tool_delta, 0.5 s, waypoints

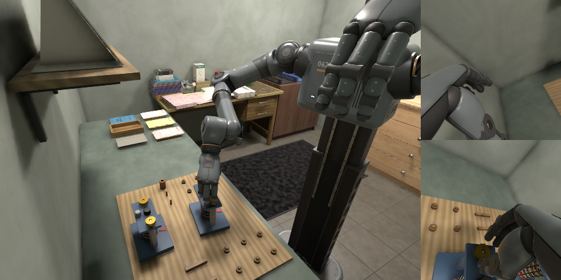R 13 516 566, 1 100 -1, -17 0 -99, 30, tips 17 23 123, 26 70 125, 6 70 124, -13 40 66. L 191 89 296, 0 100 0, 76 0 65, 96, tips 17 13 122, 29 -106 123, 6 -107 125, -18 -107 121. Base. Camera 674, 1 48 88, 100 -1 0

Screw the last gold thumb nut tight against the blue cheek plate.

R504499512500500500499t500501500i500498500m500500500r500500500 L500500500 B500500500
